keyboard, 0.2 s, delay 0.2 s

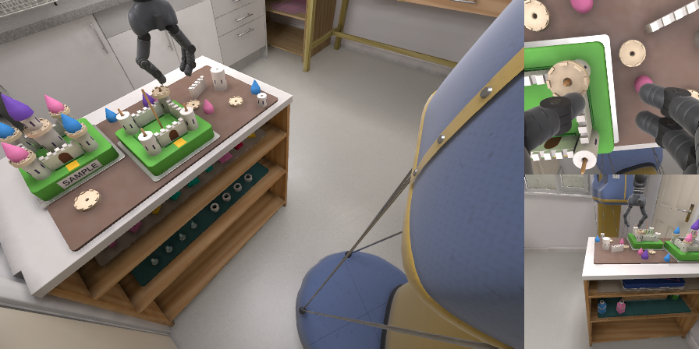R -277 336 645, -1 100 1, 79 0 61, 52, tips 0 -38 177, 15 36 178, -15 36 178. Camera 1305, -5 79 61, 100 6 0

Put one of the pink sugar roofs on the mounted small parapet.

> d16 f26 w7 e4 x1
